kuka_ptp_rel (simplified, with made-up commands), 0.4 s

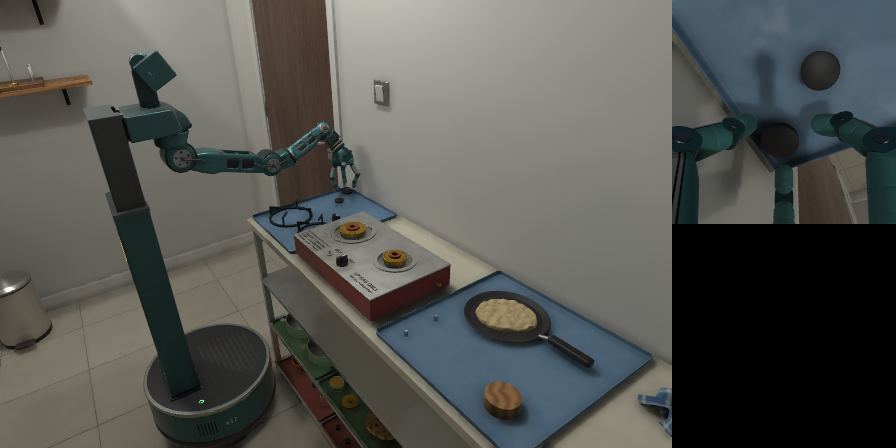R joints -2 66 48 -34 -87 -127, 712 -40 63, 6 0 -100, -55 84 -4, 57, tips 0 -37 153, 32 18 152, -32 18 152. Torso joints 531. Base. Camera -173 -1580 789, 42 78 -46, 86 -50 -7

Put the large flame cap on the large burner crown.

PTP_REL {A1 -1.47, A2 2.01, A3 -5.41, A4 0.10, A5 3.06, A6 1.60}
GRIP(56.7)
